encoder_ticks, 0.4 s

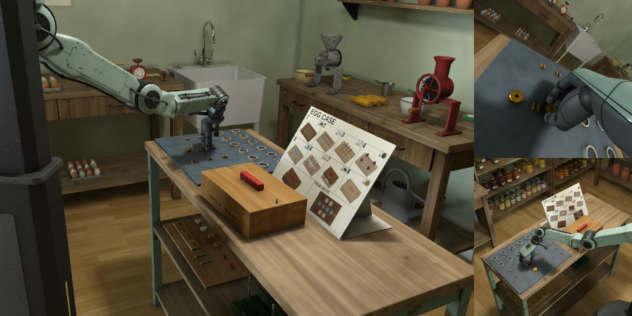R joints 37 50 36 30 -64 -58, 737 -356 32, 0 -1 -100, 97 23 0, 20, tips 19 37 148, 31 76 150, 8 77 149, -13 49 70. Torso joints 695. Base. Camera -1001 -586 674, 93 6 -37, 8 -100 4
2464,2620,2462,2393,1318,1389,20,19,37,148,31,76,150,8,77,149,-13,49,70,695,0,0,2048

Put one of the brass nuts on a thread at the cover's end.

2464,2621,2454,2395,1324,1385,5,21,44,146,30,72,149,8,74,149,-14,52,67,720,0,0,2048
